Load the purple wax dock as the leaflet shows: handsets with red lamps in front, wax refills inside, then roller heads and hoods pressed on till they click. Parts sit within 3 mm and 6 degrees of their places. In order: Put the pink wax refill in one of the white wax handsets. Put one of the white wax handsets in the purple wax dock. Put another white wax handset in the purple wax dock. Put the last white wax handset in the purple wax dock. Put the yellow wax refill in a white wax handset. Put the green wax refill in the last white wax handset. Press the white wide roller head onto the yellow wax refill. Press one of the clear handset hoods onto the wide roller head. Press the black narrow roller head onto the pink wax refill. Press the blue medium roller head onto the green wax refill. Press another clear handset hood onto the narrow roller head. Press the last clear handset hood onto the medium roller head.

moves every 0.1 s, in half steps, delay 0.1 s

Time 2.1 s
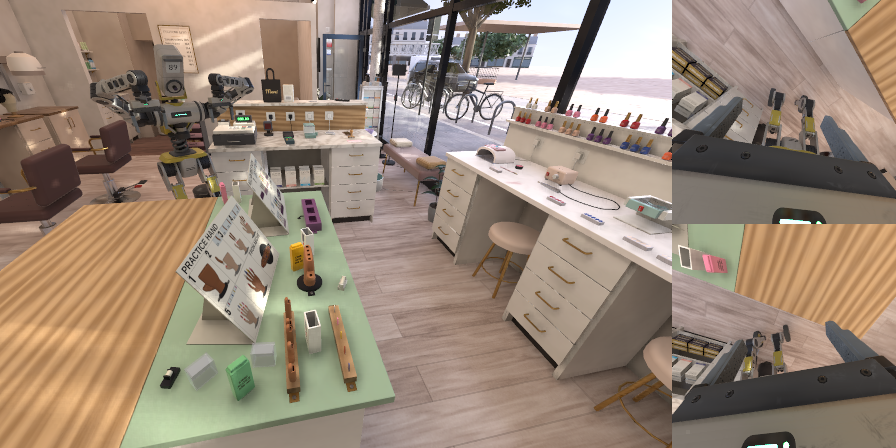C530 R289578590500600500429500430110e224543617 L337584686500600500429500429110e358543754

R500466500e499462498 L500466500e501462502
R500474500e496466495 L500474500e503466500
R500486500e497478497 L500486500e503480500
hold
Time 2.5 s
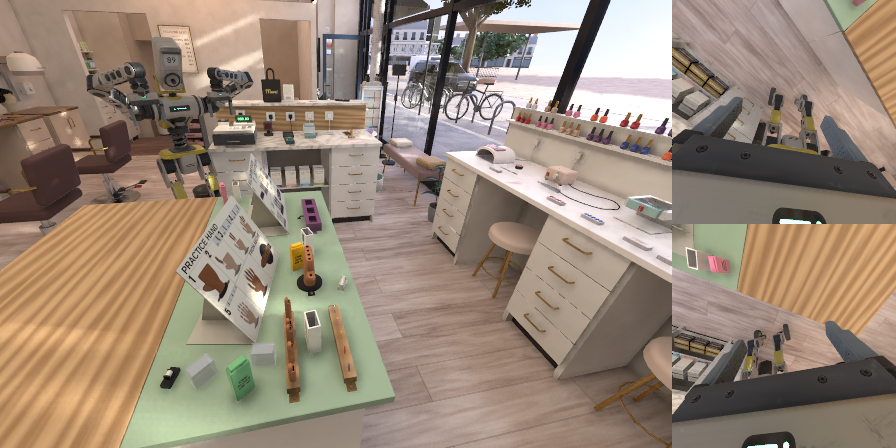C530 R289572591500600500429500430110e224535617 L337577686500600500429500429110e358535754

hold
hold
hold
hold
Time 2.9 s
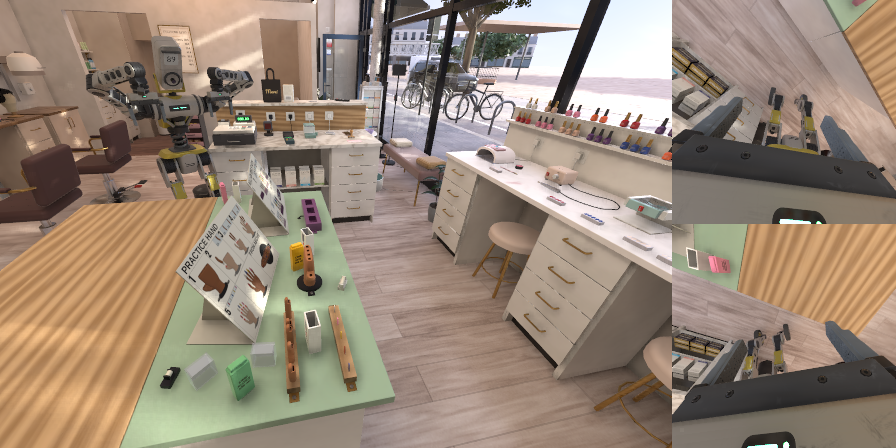C530 R289572591500600500429500430110e224534617 L337577686500600500429500429110e358534754

B500500497
B500500489
B500500484
B500500488
B505500496
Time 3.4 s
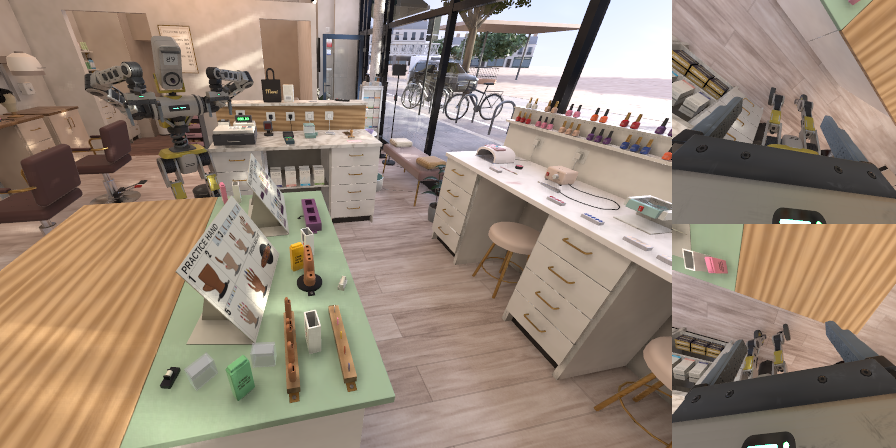C530 R285572590500600500427500431110e221534617 L336577683500600500427500431110e359534751

B517500501
B531500501
B544500500
B554500500
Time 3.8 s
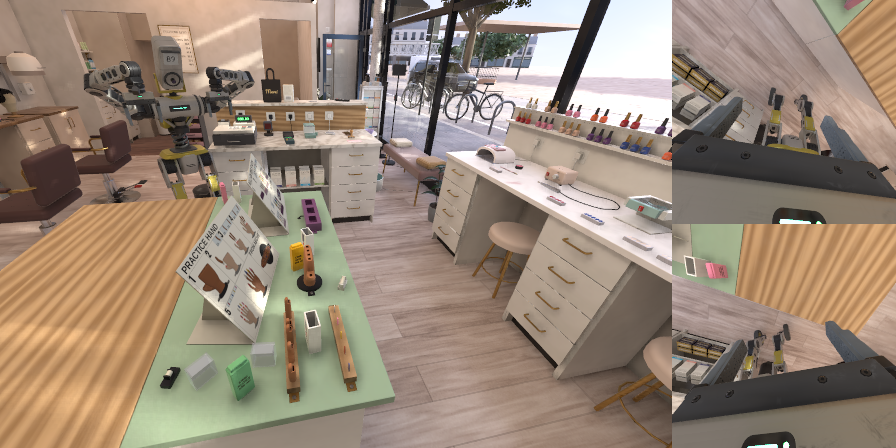C530 R288571585500600500427500432110e224534613 L340577678500600500427500432110e364534745

B560500500
B563500499
B561500499
B556500500
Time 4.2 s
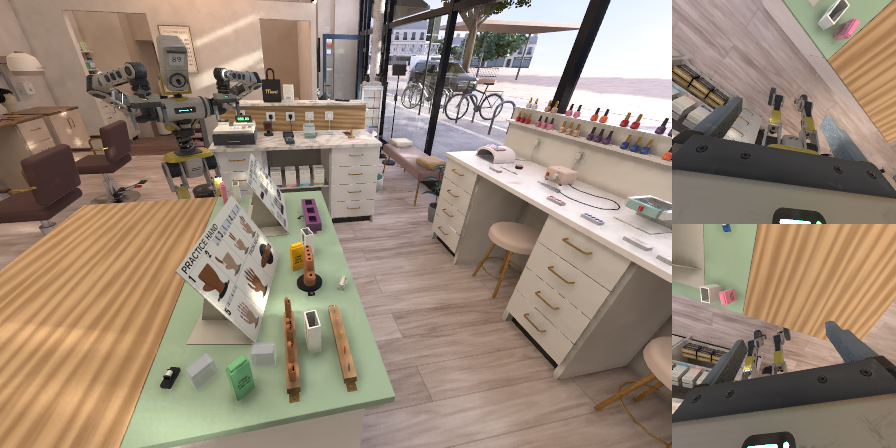C530 R307572564500600500427500432110e246534590 L359577657500600500427500432110e385534722

B548500500
B538500500
B525500500
B511500500
